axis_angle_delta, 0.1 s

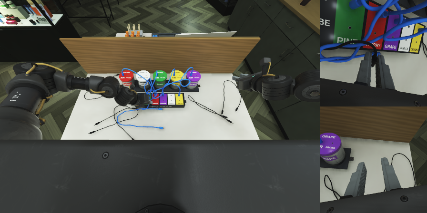R 517 -419 269, 80 0 -60, 19 -95 25, 28. L 454 67 96, 29 -51 -81, -6 -86 51, 9. Base. Head 0 63. Camera 114 0 707, 46 0 -89, 0 -100 0

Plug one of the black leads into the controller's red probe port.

right position: 0.0 0.0 0.0
left position: 1.0 -0.1 0.4; rotation: -0.16 -0.86 -0.49 12.2; gripper: 0.0
base: 0.0 0.0 0.0
